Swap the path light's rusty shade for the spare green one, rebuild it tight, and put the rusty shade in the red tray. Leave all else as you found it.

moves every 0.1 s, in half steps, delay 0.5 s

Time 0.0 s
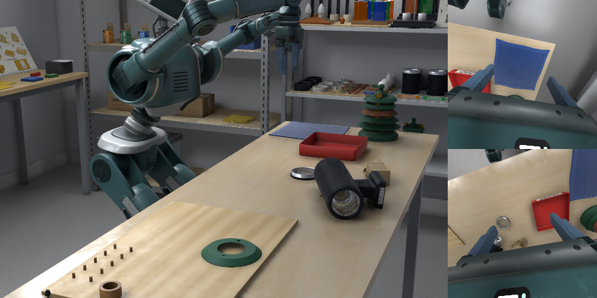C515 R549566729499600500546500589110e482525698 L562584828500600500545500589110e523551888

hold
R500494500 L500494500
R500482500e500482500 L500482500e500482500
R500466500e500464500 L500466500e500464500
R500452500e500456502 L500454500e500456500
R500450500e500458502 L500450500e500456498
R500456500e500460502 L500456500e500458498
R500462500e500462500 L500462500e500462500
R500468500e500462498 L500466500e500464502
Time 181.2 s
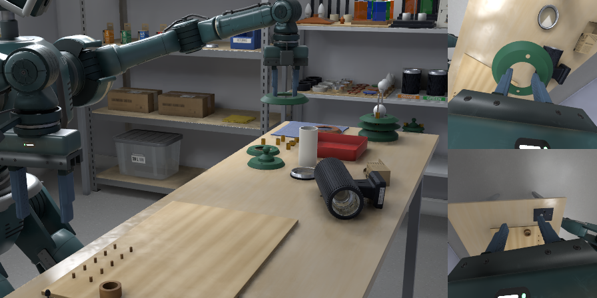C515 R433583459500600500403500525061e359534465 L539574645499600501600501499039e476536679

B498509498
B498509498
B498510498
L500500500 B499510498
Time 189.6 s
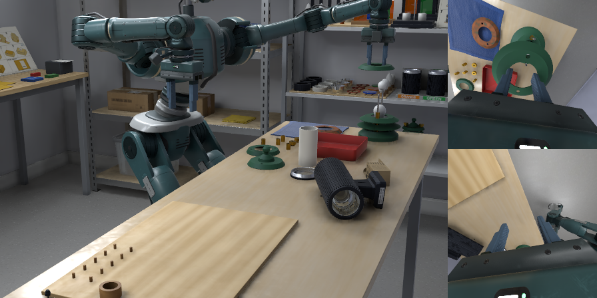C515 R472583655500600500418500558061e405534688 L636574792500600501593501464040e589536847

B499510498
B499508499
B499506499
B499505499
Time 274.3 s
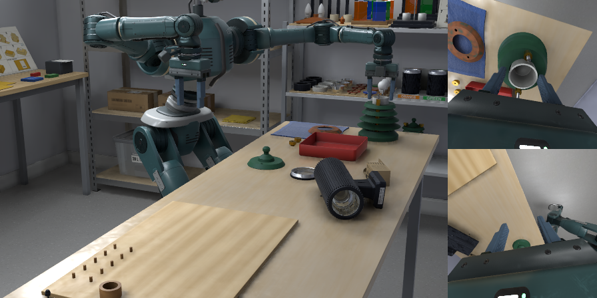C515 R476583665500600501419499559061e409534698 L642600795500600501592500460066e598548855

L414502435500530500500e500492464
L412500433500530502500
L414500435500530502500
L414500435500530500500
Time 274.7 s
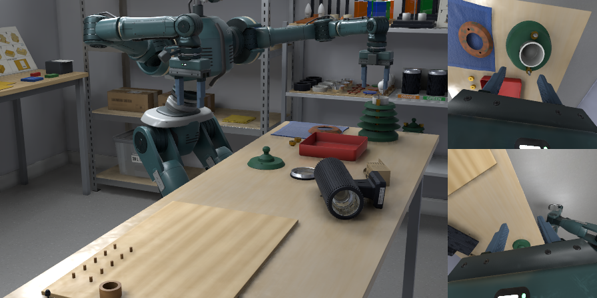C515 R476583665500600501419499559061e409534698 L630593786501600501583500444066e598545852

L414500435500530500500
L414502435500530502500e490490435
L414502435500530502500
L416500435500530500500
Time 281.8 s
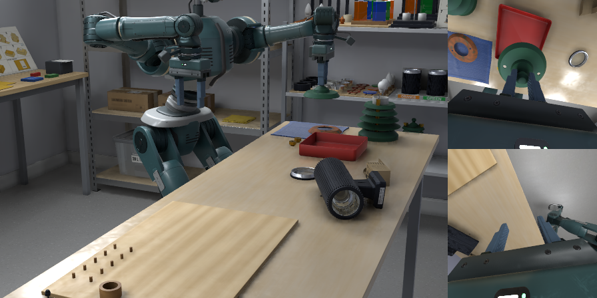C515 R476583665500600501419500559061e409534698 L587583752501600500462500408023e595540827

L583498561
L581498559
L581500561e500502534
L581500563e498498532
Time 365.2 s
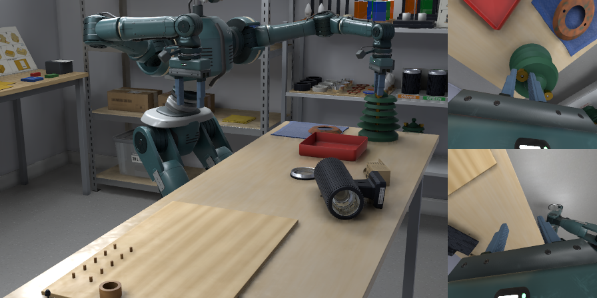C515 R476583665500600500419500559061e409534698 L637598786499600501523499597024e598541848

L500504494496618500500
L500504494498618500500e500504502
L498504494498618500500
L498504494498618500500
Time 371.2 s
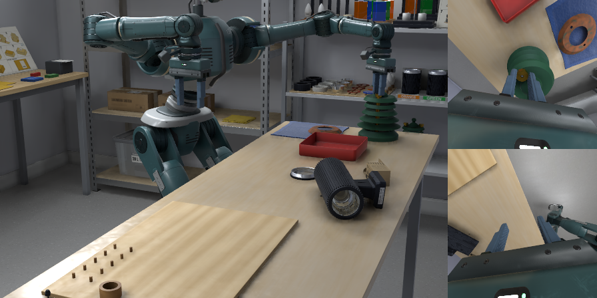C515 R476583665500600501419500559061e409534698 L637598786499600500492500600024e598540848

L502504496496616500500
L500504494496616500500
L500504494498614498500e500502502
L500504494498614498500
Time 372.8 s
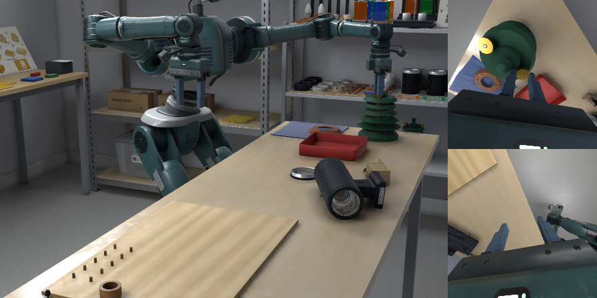C515 R476583665500600500419500559061e409534698 L637598786501600500484501401024e598544849

L500504496500510500500
L500504496500540500500e498494500
L500504496498572498500
L500502496498586498500
L500504496498582500500
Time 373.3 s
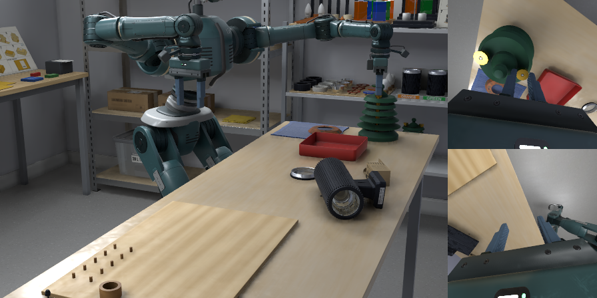C515 R476583665500600500419500559061e409534698 L638598786501600500480500402024e598544849

L502504494498554500500
L500506494496524500500
hold
hold
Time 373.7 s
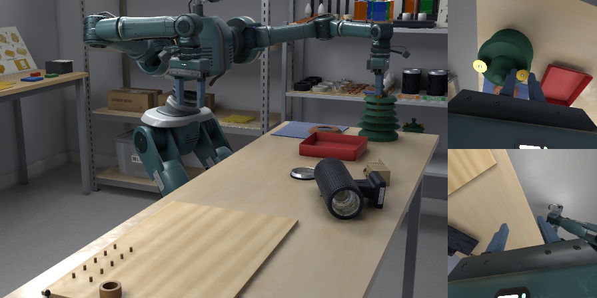C515 R476583665500600500419500559061e409534698 L637598786501600501441501419024e598544849

L500504494498502502510
L500502494498502500508
L500500496
L502496502
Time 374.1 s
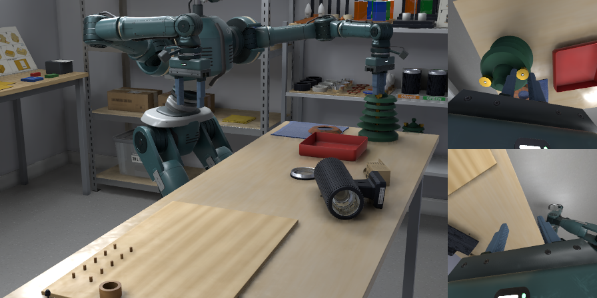C515 R476582665500600500419500559061e409534698 L638598786501600500424501436024e598545850

L502480502
L498462502500494502500
L483448511500472502500e495474514
L465442522500448500500e492472536
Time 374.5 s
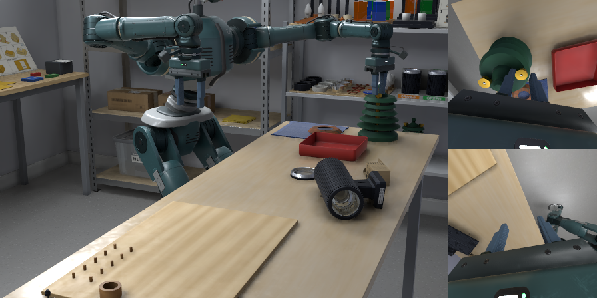C515 R476583665500600501419499559061e409534698 L637598785501600500423501436032e598545850

L442462541502434500500e491486560
L425490554502430502500e488502577
L419500557500426502500e483508583
L416504559500424502500
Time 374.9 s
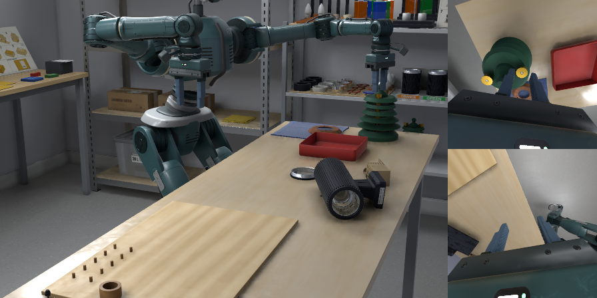C515 R476583665500600501419499559061e409534698 L636591786501600499429500430032e598542851

L417512557502418502500
L421524556502414502500
L429542550500408502500
L439562543500402502500
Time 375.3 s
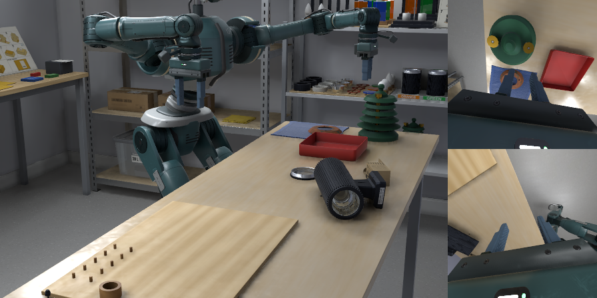C515 R476583665500600501419499559061e409534698 L623586795502600500468500405032e595541867

L456580530500404504500
L471592518500408504500
L485600509502414502500e496512508
L496600502502422500500
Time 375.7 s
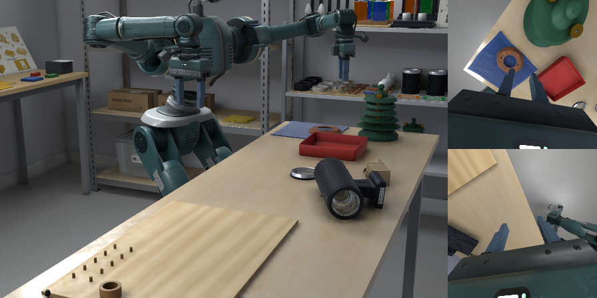C515 R476583665500600501419499559061e409534698 L603591809502600500540500408032e590546881

L498600500500438500500
L498596500500454502500
L500556500498476500500
L500518500
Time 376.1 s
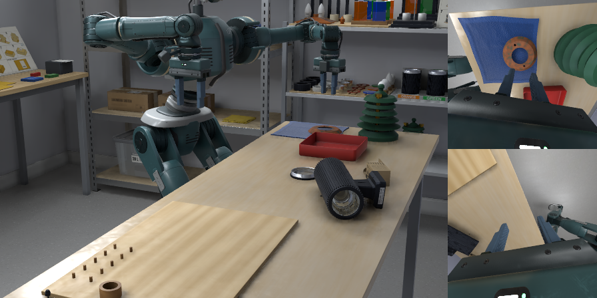C515 R476583665500600501419499559061e409534698 L596608813500600501586500449032e588551887

L500498500500500500500
L500498500
L502502500500500500500
L502518502500496500500
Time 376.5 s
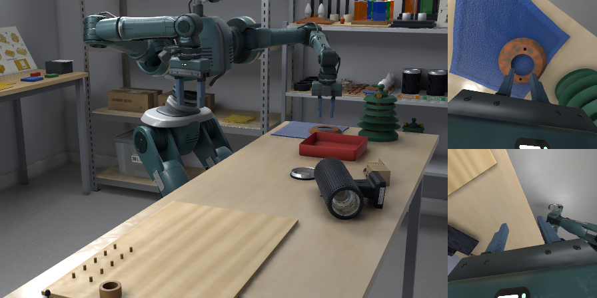C515 R476583665500600501419499559061e409534698 L596629814500600501599500489032e589554884

L500534504500494500500
L500534502
L500526502
L498514500
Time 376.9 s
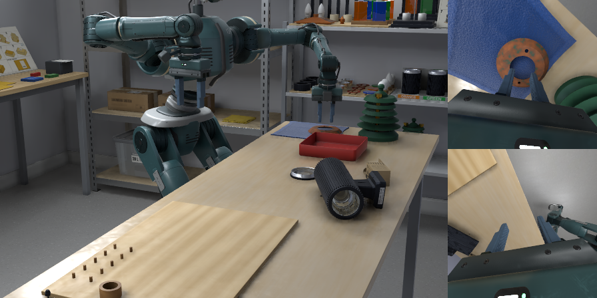C515 R476583665500600501419499559061e409534698 L596629814500600501599500490032e589554884

L500504500
hold
hold
L500500500500500500511
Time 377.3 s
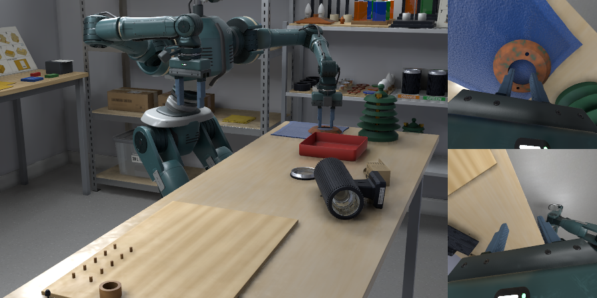C515 R476583665500600501419499559061e409534698 L596636814500600501600500492032e590555883

hold
hold
L500496500
L500480500
L500458500
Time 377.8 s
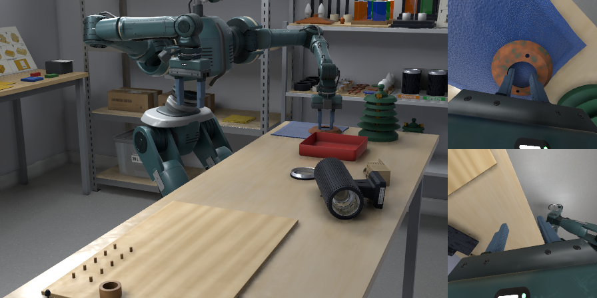C515 R476583665500600501419499559061e409534698 L596637814500600501600500492038e590555883

L500430496
L501408490
L498406472e507474482
L497416450
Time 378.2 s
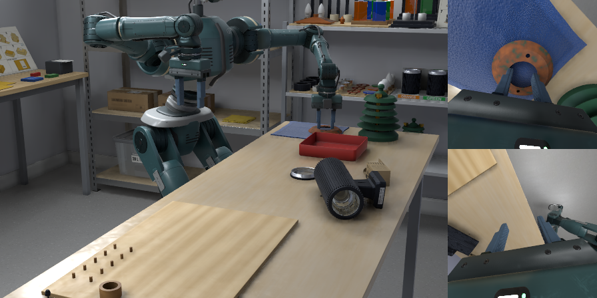C515 R476583665500600501419499559061e409534698 L596635814500600501600500492039e590555883

L498438426
L497462408
L496482396
L494496395e522476393
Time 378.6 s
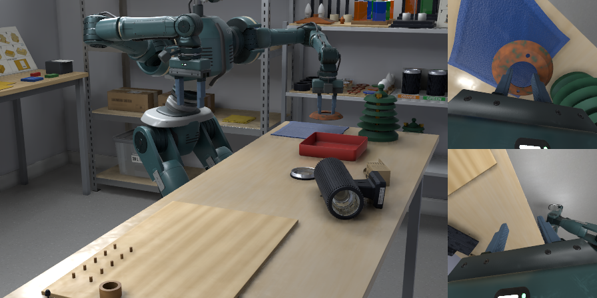C515 R476583665500600500419500559061e409534698 L596617811500600501600500492039e589551884

L494500395
L496500394
L496500394
L496500394
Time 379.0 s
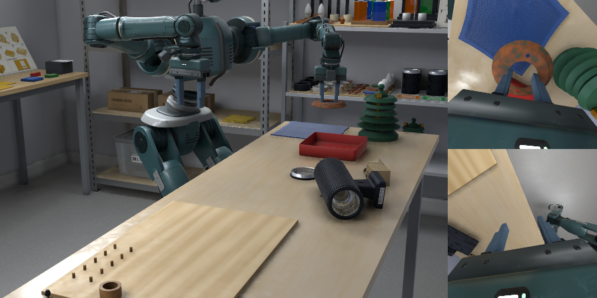C515 R476583665500600500419499559061e409534698 L595607789500600502600500492039e596545865

L496500394
L498500404e477498405
L499500442
L501500482
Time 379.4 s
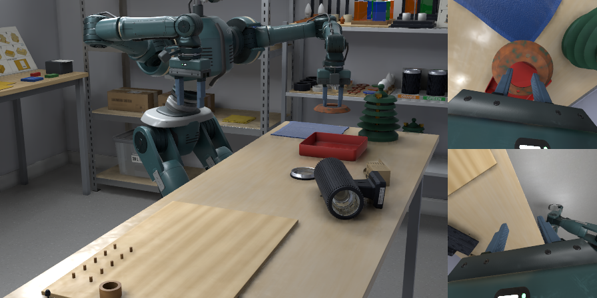C515 R476583665500600500419499559061e409534698 L595607765500600502600500493039e598543841

L502500500
hold
hold
L498544500
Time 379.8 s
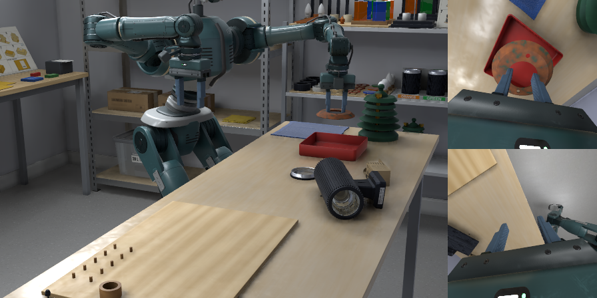C515 R476583665500600501419499559061e409534698 L594607748500600502600500492039e594543821

L496586498
L498602498
L498596498e499544490
L498580500e497534488
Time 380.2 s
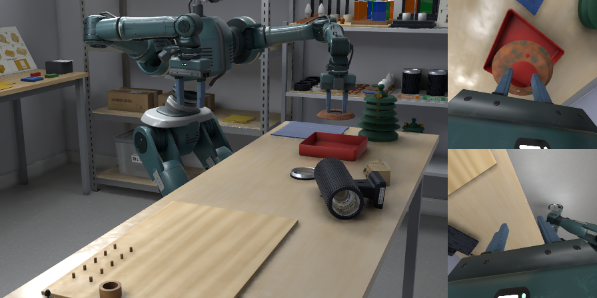C515 R476583665500600501419500559061e409534698 L594608748500600501600500492039e594543821

L500558500
L500538500
L500520498
L500508500
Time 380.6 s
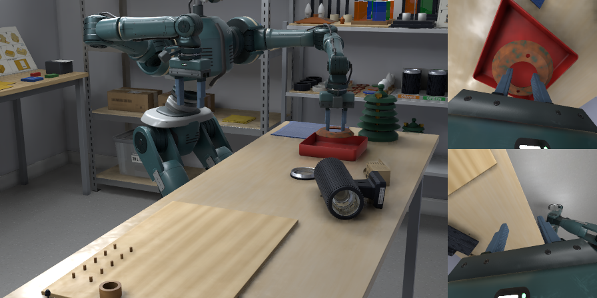C515 R476582665500600500419500559061e409534698 L593630748500600502600500492039e594553819

hold
hold
L500506500
L500508500
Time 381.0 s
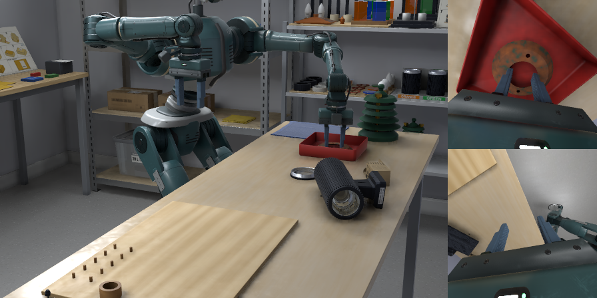C515 R476583665500600501419500559061e409534698 L594637748500600501600500492039e593557817

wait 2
L500508500500500500490
L500506500500500500490
L500502500
L500494500
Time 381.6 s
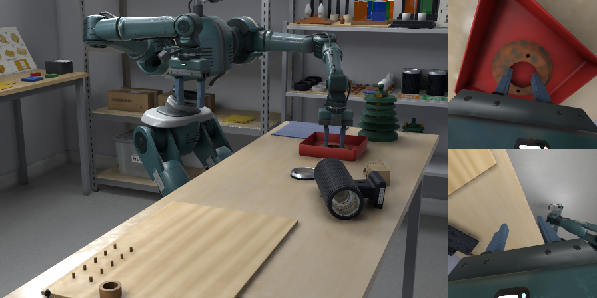C515 R476583665500600500419500559061e409534698 L594637748500600501600500492039e593558817

L500486500
L500474500
L500450500
L500434502500500500503
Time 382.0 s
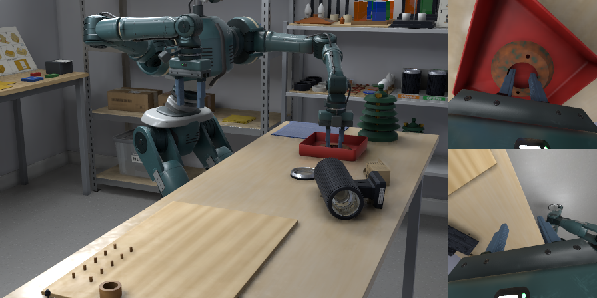C515 R476583665500600501419499559061e409534698 L594638748500600501600500492029e593558817

L500456502e502474506
L500486500e500488502
Le498496496
hold
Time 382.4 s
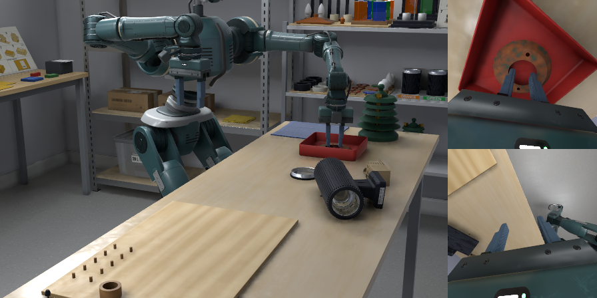C515 R476583665500600501419499559061e409534698 L594632748500600501600500492029e594555818

hold
hold
hold
hold
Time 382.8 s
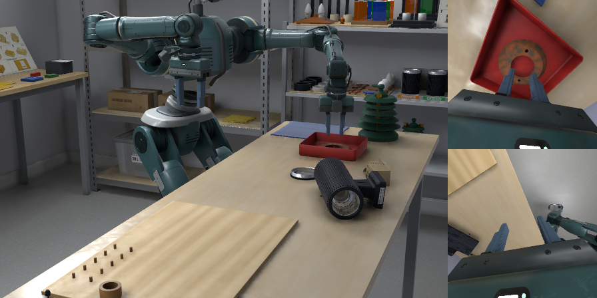C515 R476583665500600501419499559061e409534698 L594626748500600501600500492032e594551819

hold
L498460504500500500540
L493420510500500500540
L485408523500500500540
L474422537500500500539e506456540
L465432550e505458546
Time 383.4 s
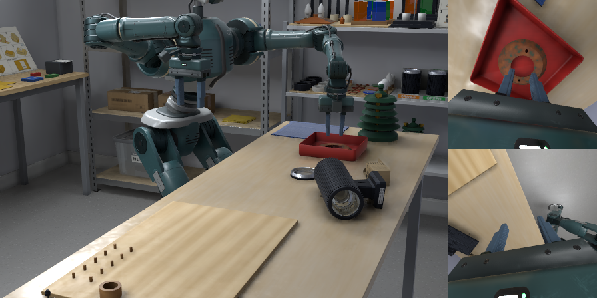C515 R476583665500600501419499559061e409535698 L594626748500600501600500492032e594551819

L456444560e505466552
L454452565
L456460564502500502500
L472478540
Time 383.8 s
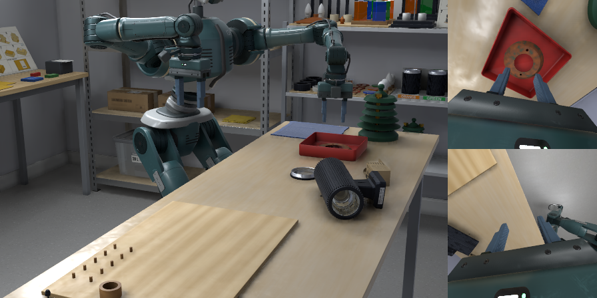C515 R476583665500600501419499559061e409535698 L591610751500600501600500492059e595543826

L491494512
hold
hold
hold
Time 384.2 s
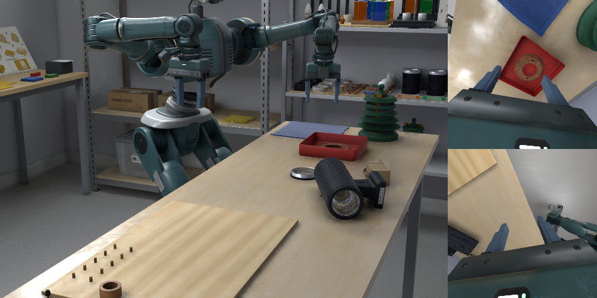C515 R476583665500600501419499559061e409535698 L580597766500600500600500492085e596537838

hold
hold
hold
hold
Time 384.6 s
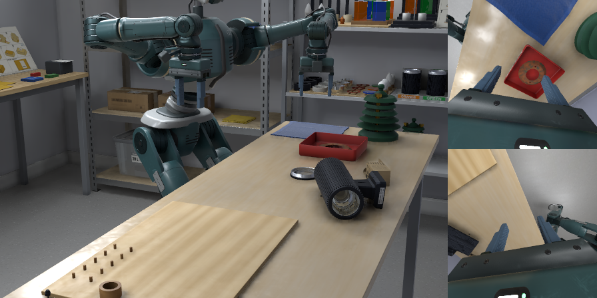C515 R476583665500600501419499559061e409535698 L579596768500600501600500492085e596536839

hold
hold
hold
hold
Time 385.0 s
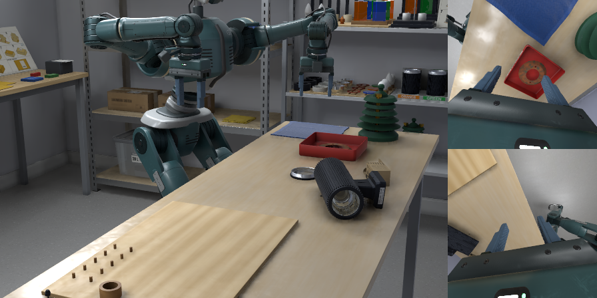C515 R476583665500600501419499559061e409535698 L579596768500600501600500492085e596536839

hold
hold
hold
hold
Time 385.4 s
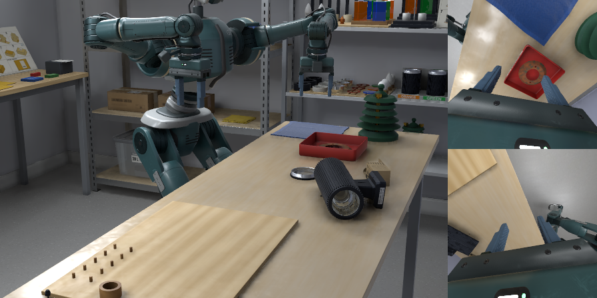C515 R476583665500600501419499559061e409535698 L579596768500600501600501492085e596536839

done
